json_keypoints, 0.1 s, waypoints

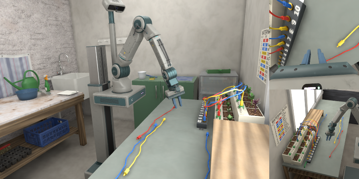R 501 -57 91, 19 21 -96, -78 -56 -27, 24. Base. Camera 718 -1151 472, -42 88 -23, 91 42 -6
{"arm": {"points": [478.5, -82.2, 205.9, 518.0, -44.6, 96.8, 483.5, -69.1, 84.7]}, "base": [0.0, 0.0, 0.000]}

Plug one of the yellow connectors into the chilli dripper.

{"arm": {"points": [468.7, -131.7, 201.6, 495.5, -85.4, 92.0, 455.0, -100.9, 84.4]}}
